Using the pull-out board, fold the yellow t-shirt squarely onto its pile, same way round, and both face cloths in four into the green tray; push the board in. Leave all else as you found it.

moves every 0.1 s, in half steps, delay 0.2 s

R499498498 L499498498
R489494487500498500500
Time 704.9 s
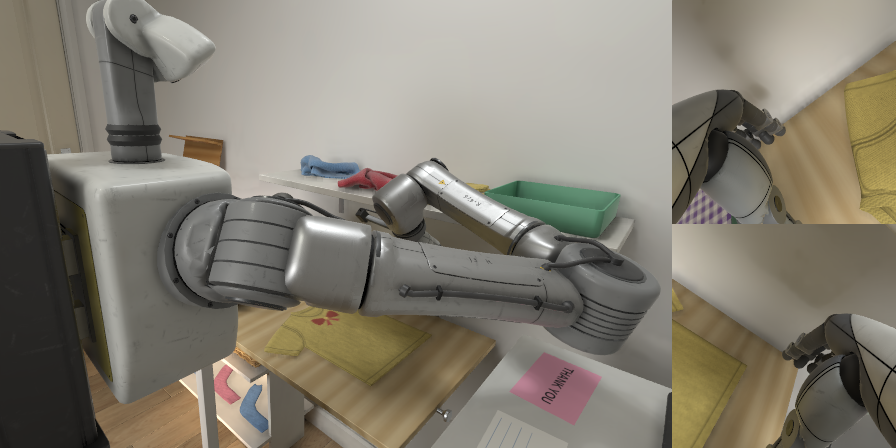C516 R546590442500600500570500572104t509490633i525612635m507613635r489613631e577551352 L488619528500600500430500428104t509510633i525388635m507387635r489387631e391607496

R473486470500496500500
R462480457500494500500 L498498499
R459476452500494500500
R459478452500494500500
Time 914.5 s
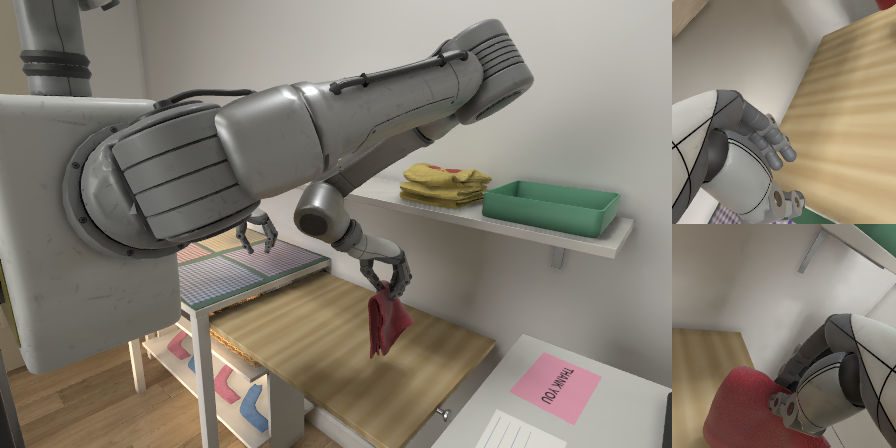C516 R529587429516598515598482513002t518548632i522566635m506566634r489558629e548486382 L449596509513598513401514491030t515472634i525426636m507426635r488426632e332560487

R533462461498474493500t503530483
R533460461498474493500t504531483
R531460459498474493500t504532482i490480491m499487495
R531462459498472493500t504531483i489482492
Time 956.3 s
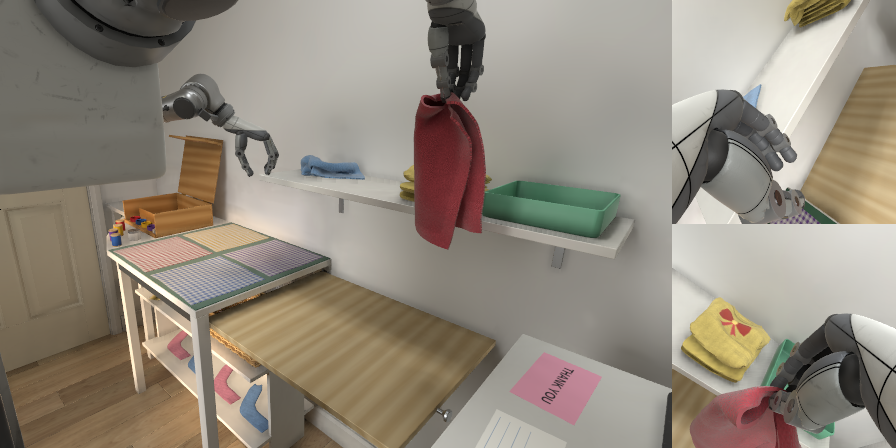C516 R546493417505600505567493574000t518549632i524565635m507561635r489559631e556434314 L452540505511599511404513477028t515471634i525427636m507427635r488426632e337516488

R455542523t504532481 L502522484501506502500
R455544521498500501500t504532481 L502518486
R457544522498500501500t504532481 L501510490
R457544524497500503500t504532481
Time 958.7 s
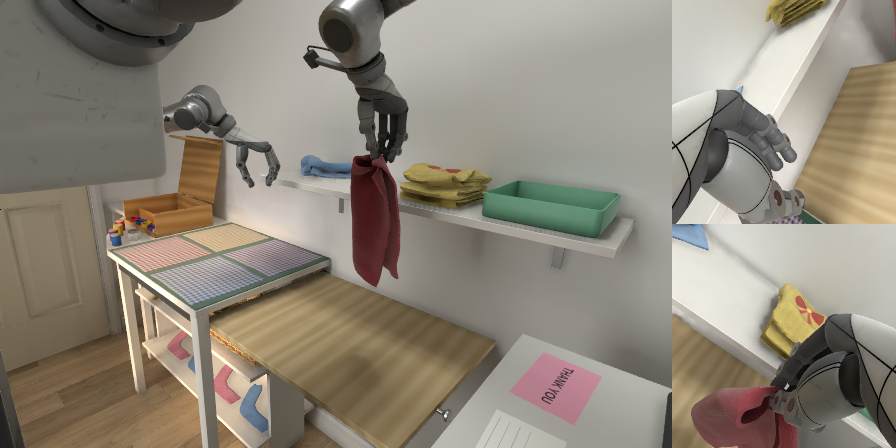C516 R521520432500600500567500574000t518549632i524565635m506561635r489558631e561443351 L453546502510599511402512482028t515471634i525427636m507427635r488426632e337519486

R501538498t504533481e498540499 L499538496e503542503
R501546498t504533481e502548501 L501544498e504546501
R499552496t504533481e501552502 L501552498e503550497
R499548496t504533481e501548502 L501548498e502548499
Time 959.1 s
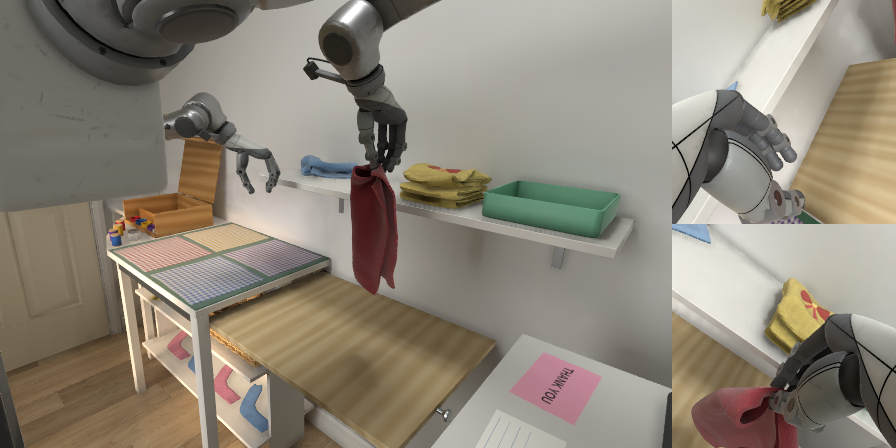C516 R521526432500600500567500574000t518549632i524565635m506561635r489558631e560448351 L453552501510599511402512482028t515471634i525427636m507427635r488426632e337525486

R499542496t504533481e499546502 L499542496e504544501
R499540498t504533481e500544500 L499540496e504544501
R499542498t504533481e499544502 L499542498e504544501
R501540498t504533481e500544500 L501540498e503544503
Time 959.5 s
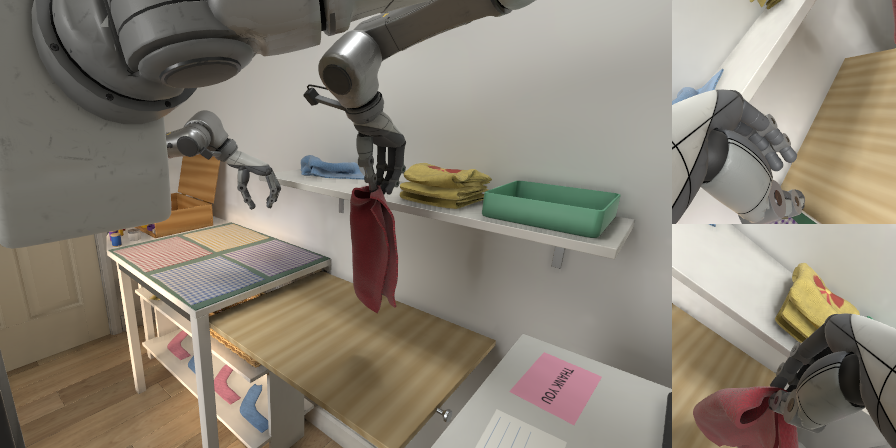C516 R521536432500600500567500574000t518549632i524565635m506561635r489558631e561458352 L453562502510599511402512482028t515471634i525427636m507427635r488426632e337535486

R501540498t504533481e500546500 L501540498e503544503
R499542496t504533481e500546500 L499540498e503544503
R499544496t504533481e500546500 L499542498e504546501
R499542498t504533481e500546500 L499540498e504544501
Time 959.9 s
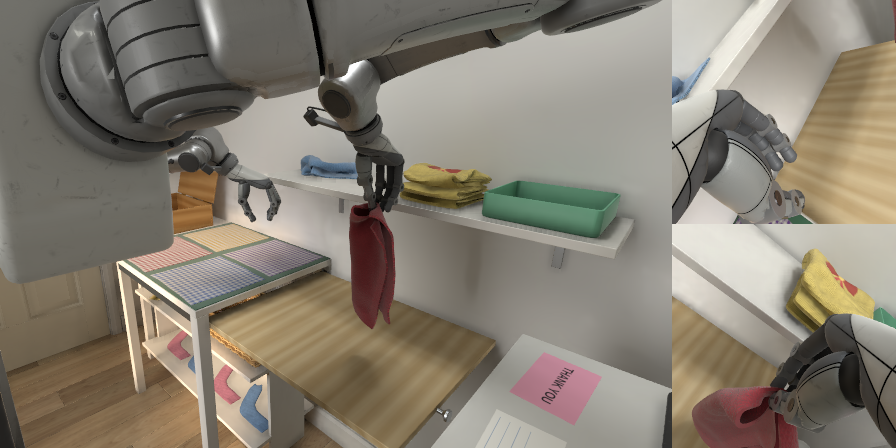C516 R521545432500600500567500574000t518549632i524565635m506561635r489558631e561467352 L453571501510599511402512482028t515471634i525427636m507427635r488426632e338544486

R501540498t504533481e500544500 L501540498e504544501
R499538498t504533481e500542500 L501538498e503542503
R499542496t504533481e500544500 L501542498e504544501
R499540498t504533481e500544500 L499540496e504542501
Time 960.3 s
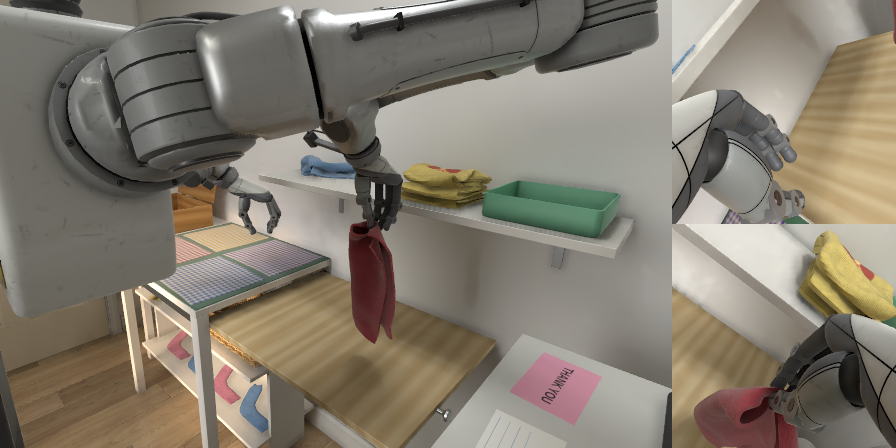C516 R521554432500600500567500574000t518549632i524565635m506561635r489558631e561476352 L453580502510599511402512482028t515471634i525427636m507427635r488426632e337553486

R501540498t504533481e500544500 L499540496e502542501
R501536498t504533481e500542500 L499536498e503540503
R499532496t504533481e499538498 L499530498e503538505
R499520498t504533481e499528498 L501518498e504528507
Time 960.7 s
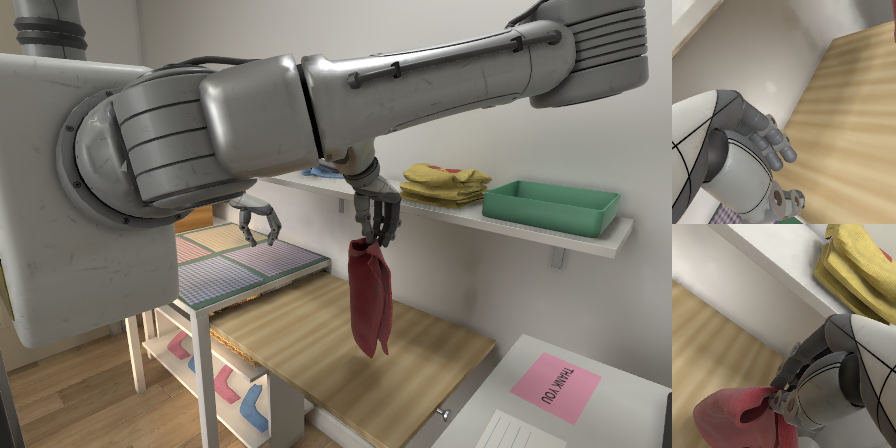C516 R521563432500600500567500574000t518549632i524565635m506561635r489558631e561485352 L453589501510599511402512482028t515471634i525427636m507427635r488426632e338561486

Rt504533481 L501508498e505514505
Rt504533481
Rt504533481
Rt504533481
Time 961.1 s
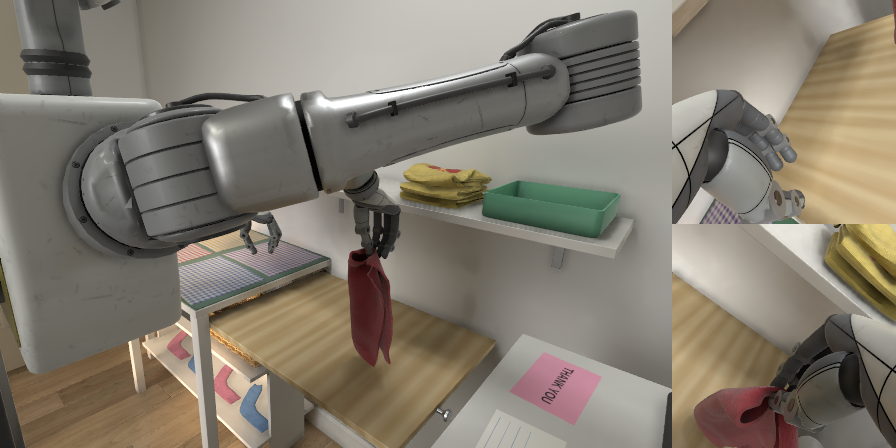C516 R521567432500600500567500574000t518549632i524565635m506561635r489558631e560490351 L453594502510599511402512482028t515471634i525427636m507427635r488426632e338567487

Rt504533481
Rt504533481
Rt504533481 L499498498
Rt504533481
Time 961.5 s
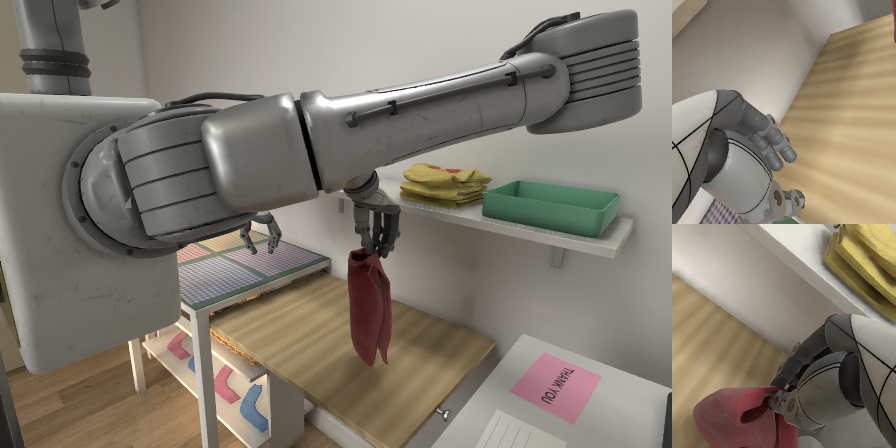C516 R521567432500600500567500574000t518549632i524565635m506561635r489558631e560490351 L453594502510599511402512482028t515471634i525427636m507427635r488426632e338567486

Rt504533481
Rt504533481
Rt504533481
Rt504533481
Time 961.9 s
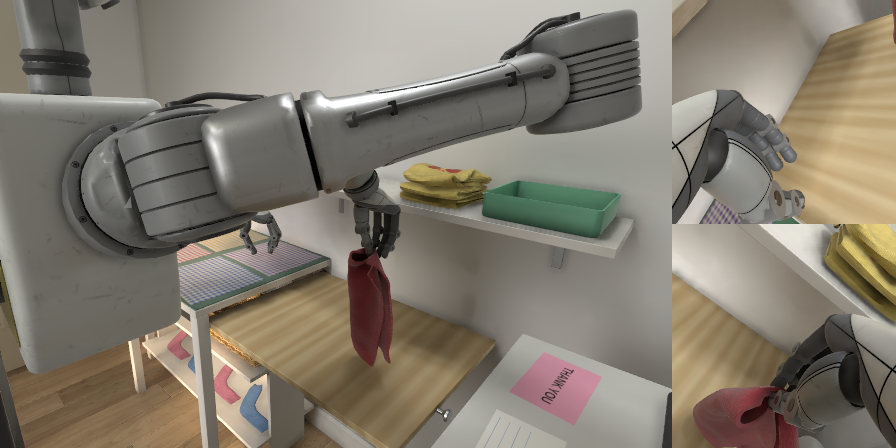C516 R521567432500600500567500574000t518549632i524565635m506561635r489558631e560490351 L453594501510599511402512482028t515471634i525427636m507427635r488426632e338567486

Rt504533481
Rt504533481
Rt504533481
Rt504533481
Rt504533481
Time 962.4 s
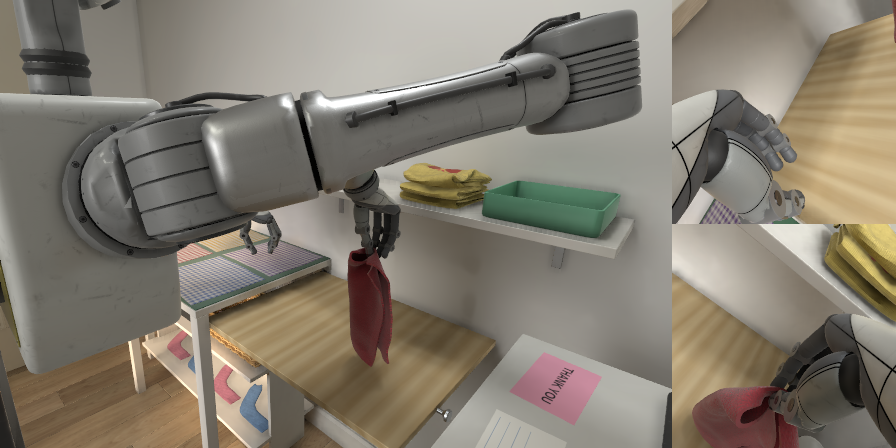C516 R521567432500600500567500574000t518549632i524565635m506561635r489558631e560490351 L453594502510599511402512482028t515471634i525427636m507427635r488426632e338567486

Rt504533481
Rt504533481
Rt504533481
R499500498t504533481 Lm500501500r500501500
R480506497499498502500t504533481 L502500494
R455512497497496503500t504533481 L504504491498498499500
R439516497495494503500t504533481 L505506489
R436516498495494505500t504533481 L503506488498496501500
R440518499497494505500t504533481 L503504488
